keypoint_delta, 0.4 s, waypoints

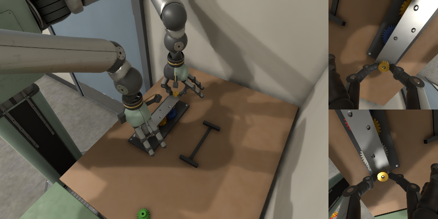R -111 599 430, 1 100 0, 63 -1 -77, 23, tips 0 -22 145, 23 102 129, 0 19 146, -23 100 132. L 21 600 624, 0 100 1, -99 0 13, 23, tips 0 22 145, 23 -102 129, 0 -18 146, -23 -102 129. Base. Camera 1527, -4 75 66, 100 5 0

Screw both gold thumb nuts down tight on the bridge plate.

R500500500530500492469501508t500513495i500491508m500481492r500491507 L500500499528500516471500485t500486495i500509508m500517493r500510509 B500500500
